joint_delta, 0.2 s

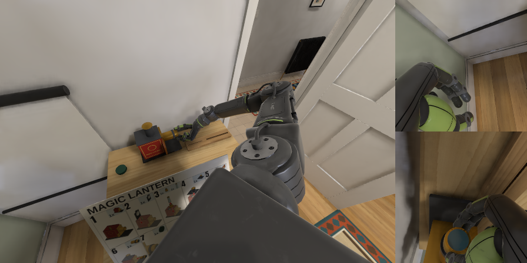R joints 56 82 -92 90 154 -33 102, 470 -394 864, 75 65 -9, -22 13 -97, 34, tips 15 20 124, 24 69 125, 7 70 125, -10 43 56, -22 42 51. L joints 63 86 -64 105 82 -63 14, 444 427 984, -17 1 -98, -98 9 17, 13, tips 15 -33 124, 24 -61 125, 6 -60 125, -10 -40 66, -22 -39 60. Torso joints 445. Base. Head -52 47. Camera 84 -77 1414, 41 -53 -74, -79 -61 0

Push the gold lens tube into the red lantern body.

R503497499507490507513485t502532490i498485495m499482493r500500500l500500500 L500501500500500500500501t500500500i500499500m500500500r500500500l500500500 B500500500
